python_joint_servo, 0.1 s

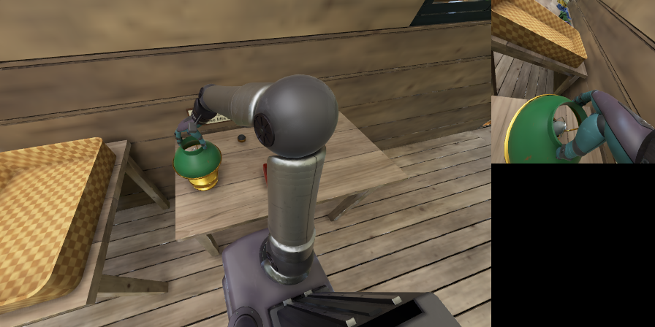R joints -12 17 1 96 37 46 -67, 522 199 259, 0 0 -100, 51 86 0, 87, tips 15 -4 125, 24 98 126, 6 98 126, -10 42 56, -22 42 51. Torso joints 591. Base. Head -17 52. Camera 14 132 730, 59 -18 -79, -29 -96 0
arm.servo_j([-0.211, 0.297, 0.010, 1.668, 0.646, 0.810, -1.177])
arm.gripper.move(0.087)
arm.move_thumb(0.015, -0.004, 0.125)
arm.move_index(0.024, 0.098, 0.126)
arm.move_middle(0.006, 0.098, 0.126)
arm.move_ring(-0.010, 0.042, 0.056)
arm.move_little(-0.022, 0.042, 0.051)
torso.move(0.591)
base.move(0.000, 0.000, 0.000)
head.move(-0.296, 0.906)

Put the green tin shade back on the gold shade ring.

arm.servo_j([-0.207, 0.300, 0.012, 1.667, 0.648, 0.816, -1.187])
arm.gripper.move(0.093)
arm.move_thumb(0.015, -0.007, 0.125)
arm.move_index(0.024, 0.102, 0.126)
arm.move_middle(0.006, 0.102, 0.126)
arm.move_ring(-0.011, 0.043, 0.056)
arm.move_little(-0.021, 0.041, 0.052)
head.move(-0.295, 0.905)
